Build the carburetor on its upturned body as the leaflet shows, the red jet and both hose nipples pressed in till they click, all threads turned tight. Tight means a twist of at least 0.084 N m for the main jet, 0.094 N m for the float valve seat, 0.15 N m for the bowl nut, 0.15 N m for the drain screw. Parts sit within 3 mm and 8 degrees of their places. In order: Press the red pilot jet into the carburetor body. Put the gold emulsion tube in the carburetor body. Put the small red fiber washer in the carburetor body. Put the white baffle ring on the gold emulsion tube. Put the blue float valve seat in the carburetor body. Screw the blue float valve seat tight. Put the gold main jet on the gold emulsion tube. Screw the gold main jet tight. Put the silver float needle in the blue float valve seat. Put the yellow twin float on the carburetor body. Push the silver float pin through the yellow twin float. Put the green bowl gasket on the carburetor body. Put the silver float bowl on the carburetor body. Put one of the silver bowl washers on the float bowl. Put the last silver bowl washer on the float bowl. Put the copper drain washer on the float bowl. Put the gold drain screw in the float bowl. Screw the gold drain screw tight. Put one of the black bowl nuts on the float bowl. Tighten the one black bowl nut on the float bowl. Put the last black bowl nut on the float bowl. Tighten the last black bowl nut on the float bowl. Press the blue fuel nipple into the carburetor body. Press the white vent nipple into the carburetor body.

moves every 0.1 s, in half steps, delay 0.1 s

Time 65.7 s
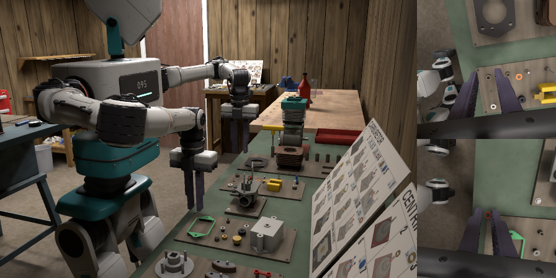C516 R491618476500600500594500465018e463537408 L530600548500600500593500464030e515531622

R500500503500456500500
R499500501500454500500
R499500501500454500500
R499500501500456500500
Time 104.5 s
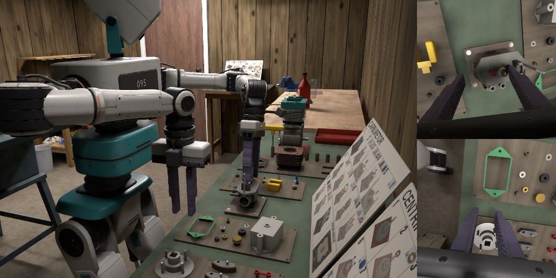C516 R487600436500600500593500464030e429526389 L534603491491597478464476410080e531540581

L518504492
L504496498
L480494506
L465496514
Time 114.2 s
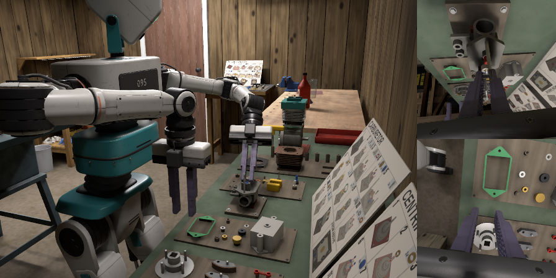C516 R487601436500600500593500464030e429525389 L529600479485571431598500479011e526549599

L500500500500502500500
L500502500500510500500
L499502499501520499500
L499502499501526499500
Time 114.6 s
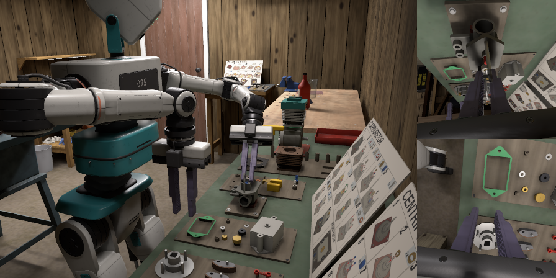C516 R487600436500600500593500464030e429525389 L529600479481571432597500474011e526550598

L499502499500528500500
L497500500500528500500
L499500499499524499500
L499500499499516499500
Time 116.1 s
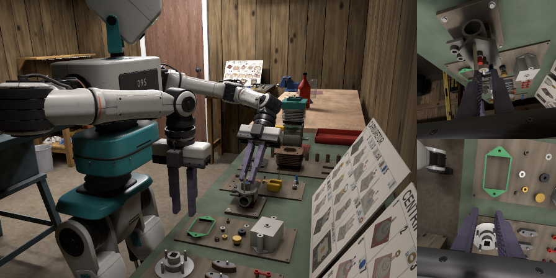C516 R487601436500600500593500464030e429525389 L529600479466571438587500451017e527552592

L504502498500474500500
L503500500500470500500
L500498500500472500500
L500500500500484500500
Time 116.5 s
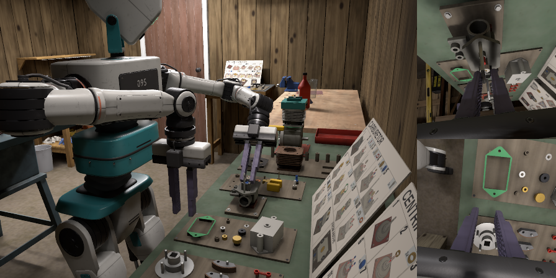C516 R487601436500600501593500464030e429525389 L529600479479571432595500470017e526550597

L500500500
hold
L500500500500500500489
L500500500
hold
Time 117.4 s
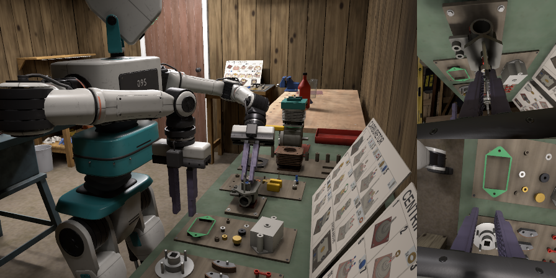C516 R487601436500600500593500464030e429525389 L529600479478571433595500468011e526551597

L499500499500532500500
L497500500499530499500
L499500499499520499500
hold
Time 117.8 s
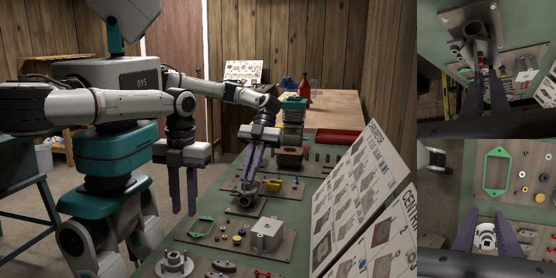C516 R487601436500600500593500464030e429525389 L529600479465571439587501450011e527552591

hold
L500500500500500497510
L500500500501500499506
hold
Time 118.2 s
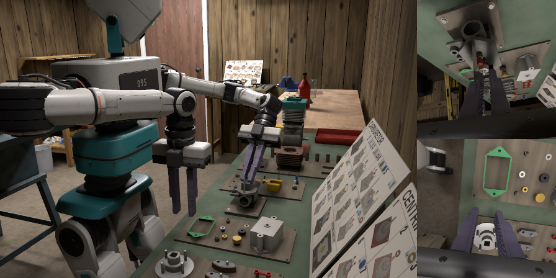C516 R487601436500600500593500464030e429525389 L529600479465571439587500450013e527552591

hold
hold
hold
hold
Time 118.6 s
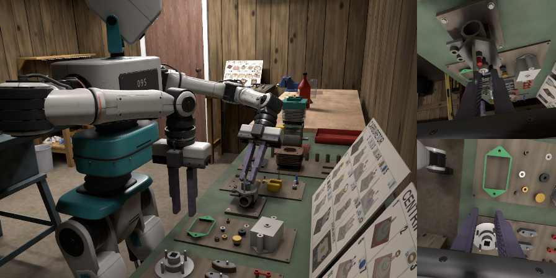C516 R487601436500600500593500464030e429525389 L529600479465571439587500450017e527552591

hold
R521504504500516500500 L499478499
R545508507500536500494 L500452500
R571512509499554501500 L503428508501500499500e507456507
R587516513499566499491 L501422525506500497500e506446514
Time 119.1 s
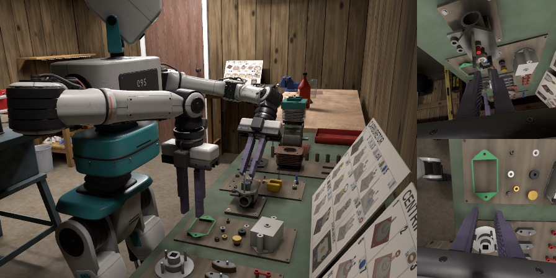C516 R496602438499600500582501443030e438526392 L529591480465572439587500450017e528547592

R587528513499566499500 L500446561517496491500e498448534
R575540510499558499500 L503480596529494486500
R545544507500536497500 L503498613534494485500
R516540501 L503502616535494483503
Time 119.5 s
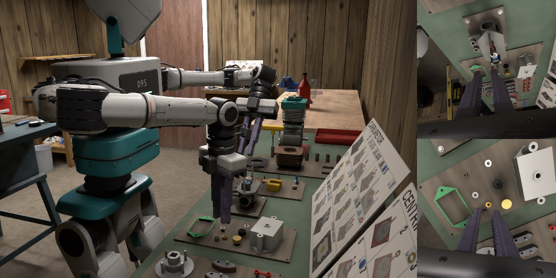C516 R511610440499600500552501415021e451529399 L529584498474584452589501454017e526537602

R501524499 L502504617535492483500
L504502619536492485505
R500500500 L505502620536494485500
L505502617536494485500
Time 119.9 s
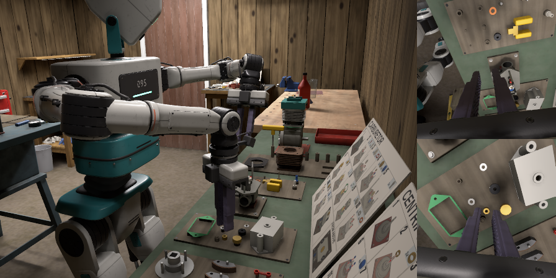C516 R511613440500600500552500415021e451531399 L530584523488596474591501459022e521531613

L505510617536494485500
L503522610534494485505e476492535
L502550582527496489500e481502529
L502572551517498494503
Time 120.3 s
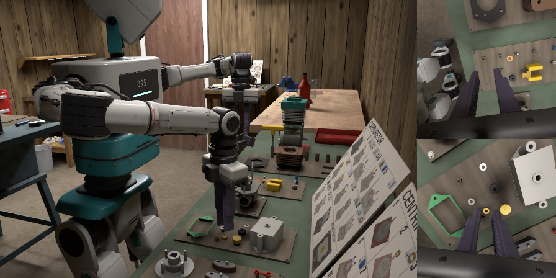C516 R511613440500600500552500415021e450530398 L530589545499600496593500464027e515530621

L501570523
L500550506503500500500
L500526500
hold
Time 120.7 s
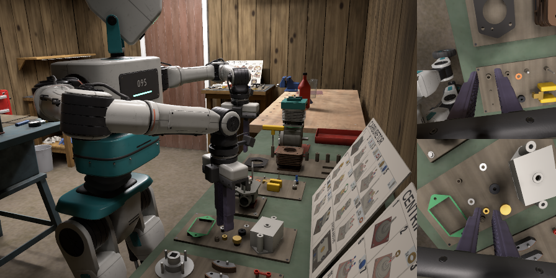C516 R511613440500600500552500415021e450530398 L530600548500600500593500464030e515533622

hold
hold
R500520500
R500538500
R497540500
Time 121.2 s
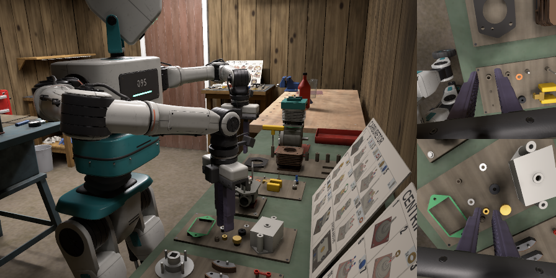C516 R511616440500600500552500415021e451532399 L530600548500600500593500464030e515533622

R499528499
R499516501
hold
hold
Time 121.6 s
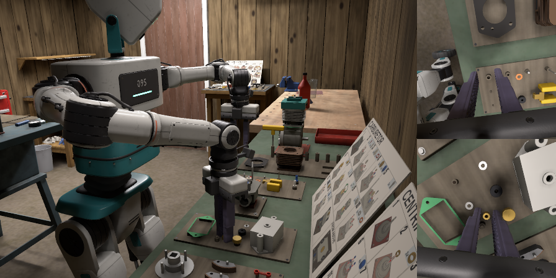C516 R511621440500600500552500415021e451534399 L530600548500600500593500464030e515533622

R500500500500500500487
hold
hold
hold
hold
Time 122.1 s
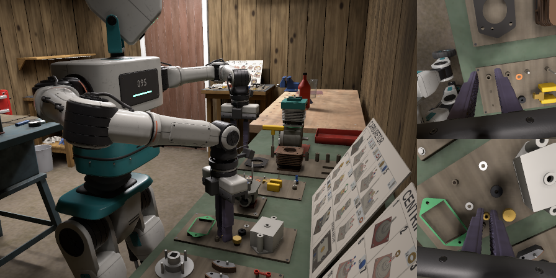C516 R511621440500600500552500415011e451534399 L530600548500600500593500464030e515533622

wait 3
R501476499
R501450499
R500424500
R500406503499498501500e494452500
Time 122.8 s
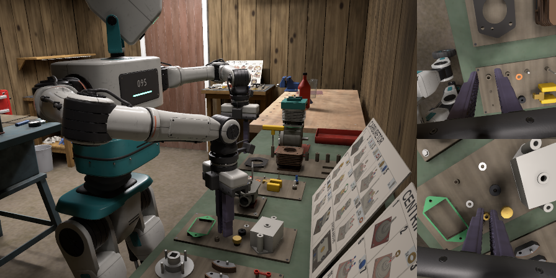C516 R511614440500600500552500415011e450530398 L530600548500600500593500464030e515533622

R503396508499486501500e502446507
R508398518499470501500
R515414531501446501500
R520438543501424501500
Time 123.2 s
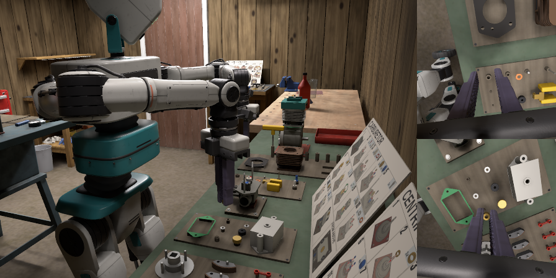C516 R513592443501600500565499424011e452520401 L530600548500600500593500464030e515533622

R523464549500412500500
R523486552500410500500
R523498552500410500500
R524500550500410500500
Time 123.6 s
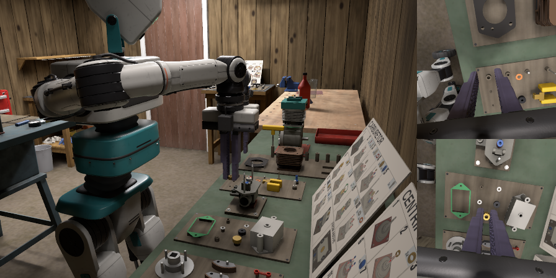C516 R517585454500600500598500480011e460520408 L530600548500600500593500464030e515533622

R524500550500410500500e535502536
R523500552501410499500e534500537
R523500552501408499500e531500537
R524500550501408499500e532506539
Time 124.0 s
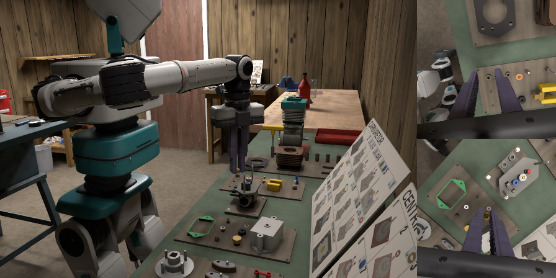C516 R522585465500600500588500547011e467520416 L530601548500600500593500464030e515534622

R524500550500410500500
R523502549500410500500
R524500550501410499500
R523504549501412499500
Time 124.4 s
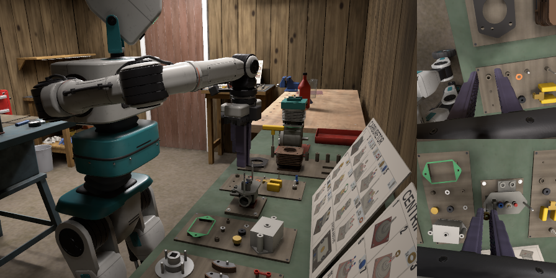C516 R527585476499600500539500592011e474522425 L530600548500600500593500464030e515533622

R518522542499424499500
R515540534499440499500
R509548520501466499500
R503544506501488499500
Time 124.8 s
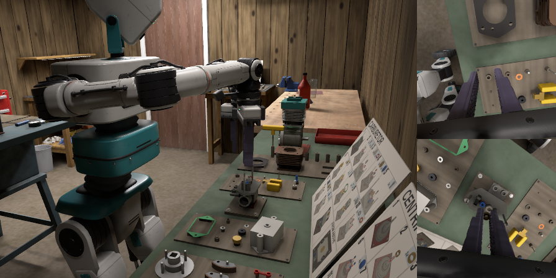C516 R531591485500600500488500599011e478526432 L530600548500600500593500464030e515533622

R499526499
hold
R500500500
hold
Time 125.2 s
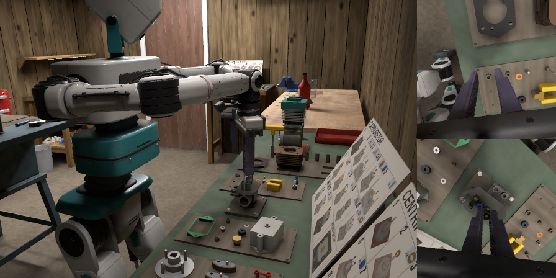C516 R531596485500600500486500599011e478528431 L530600548500600500593500464030e515533622

hold
R500506500
R500512500
R500514500
R500512500
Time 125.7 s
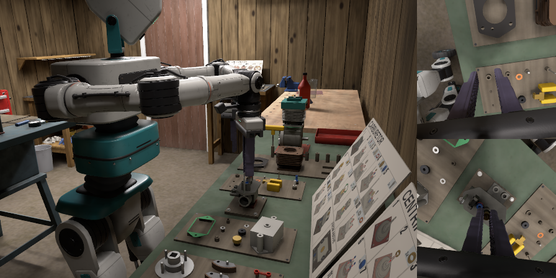C516 R531597485500600500486500599011e478529431 L530600548500600500593500464030e515533622

R500508500
hold
hold
R500502500500546500500
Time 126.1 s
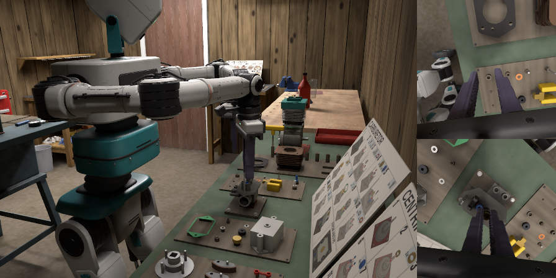C516 R531598485500600500486500599011e478530431 L530600548500600500593500464030e515533622

R501502501500592500500
R501502501500608500500
R501502501500608500500
R501502501500608500500
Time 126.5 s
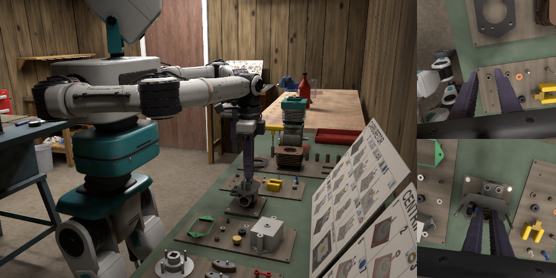C516 R531598485500600500548500588011e478529432 L530600548500600500593500464030e515533622

R501502501500610500500e500488503
R501502501500610500500
R501502501500608500500
R501502501500608500500
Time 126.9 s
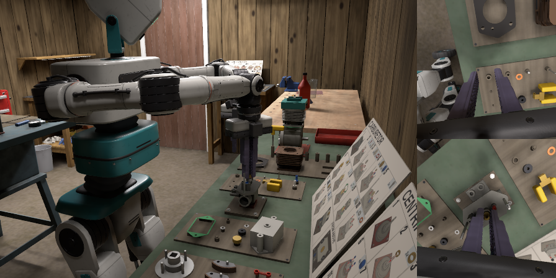C516 R531598485500600500597500525011e478527432 L530600548500600500593500464030e515534622

R503502500500610500500
R503502500500610500500
R503502500499608499500
R503502500499608499500
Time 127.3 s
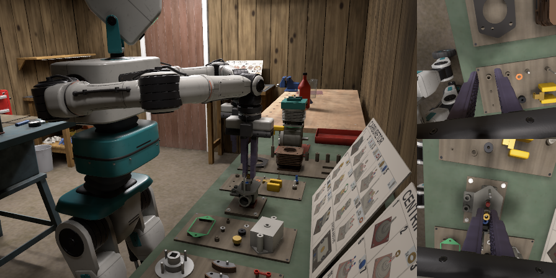C516 R531598485499600500584501446011e478526433 L530600548500600500593500464030e515534622

R503502500499608499500
R503502500500608500500
R503502500499610499500
R503502500499610499500
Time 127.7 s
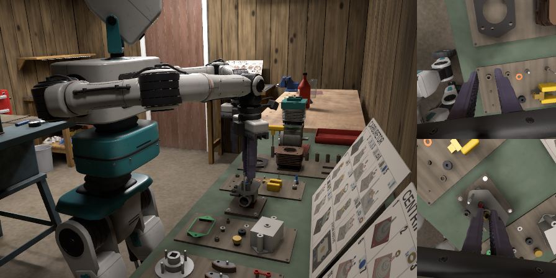C516 R532598485499600500518500402011e478525433 L530600548500600500593500464030e515534622

R501502499500608497500
R501502499500608497500
R501500499500610500500
R501500499500610500500
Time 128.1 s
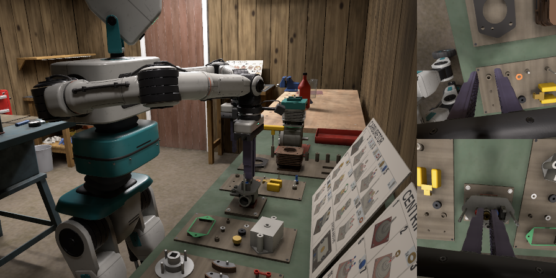C516 R531598485500600500440500420011e478524433 L530600548500600500593500464030e515534622

R501502499500608500500e500482506
R501500499500608500500
R501500499499608499500
R500500500497610500500
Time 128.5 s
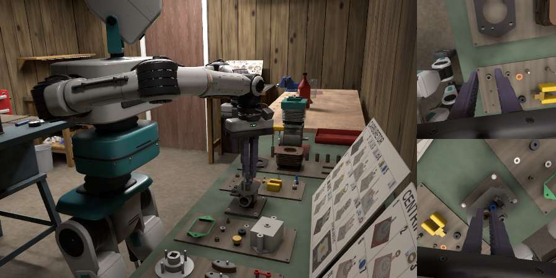C516 R531598484500600500401500489011e477520433 L530600548500600500593500464030e515534622

R500500500499602501500
R500500500500562500500
R501500499500522500500
hold
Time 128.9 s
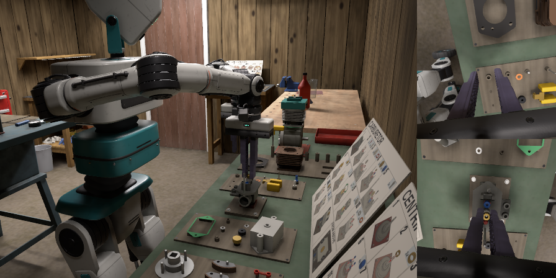C516 R531599484500600500411500546011e477519434 L530600548500600500593500464030e515534622

hold
R501500499500498500510
R501500499500496500500
R501500501500490500500
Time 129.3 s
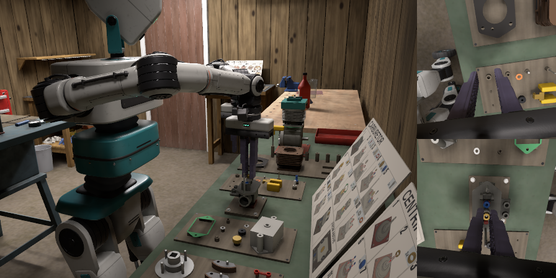C516 R531599484499600500411499546011e477519434 L530600548500600500593500464030e515534622

R501500501500476500500
R500502503500442500500
R500500500500410500500
R500500500500396500500
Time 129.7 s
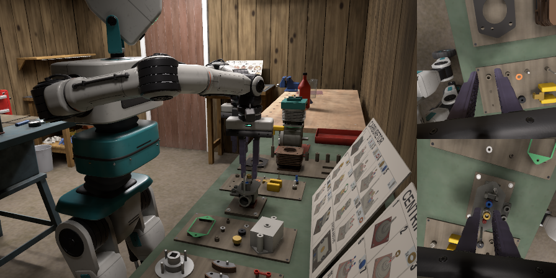C516 R531599485499600500400500507021e478520434 L530600548500600500593500464030e515534622

R500500500501394499500
R500502500501392499500
R500500500500392500500
R500500500500392500500
